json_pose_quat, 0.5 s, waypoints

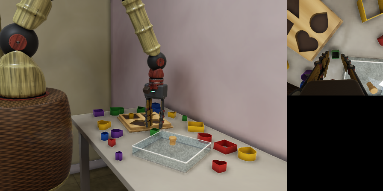R 556 -95 57, 0 0 -100, 50 -87 0, 43. Base. Camera -90 -1054 446, 51 83 -22, 86 -52 2
{"arm": {"position": [0.556, -0.095, 0.057], "rotation": [0.002, -0.966, -0.259, 0.000], "gripper": 0.043}, "base": [0.000, 0.000, 0.000]}

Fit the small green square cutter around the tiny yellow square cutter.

{"arm": {"position": [0.557, -0.094, 0.035], "rotation": [0.001, -0.965, -0.262, 0.001]}}
